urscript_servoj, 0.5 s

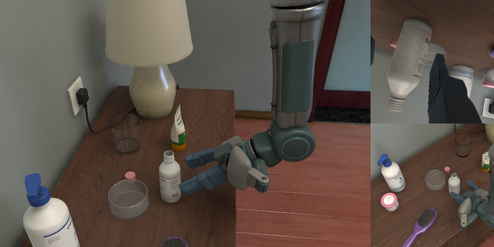R joints -24 62 125 1 -62 0, 555 236 868, 75 33 -57, -40 92 0, 68. Torso joints 305. Camera 309 705 1391, 39 -73 -56, -89 -46 -2
servoj([-0.4266, 1.0792, 2.1861, 0.0110, -1.0857, 0.0036])
rq_move(62)
set_torso([0.305])

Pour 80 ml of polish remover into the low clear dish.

servoj([-0.4035, 1.1317, 2.0211, -0.0110, -0.9732, 0.0019])
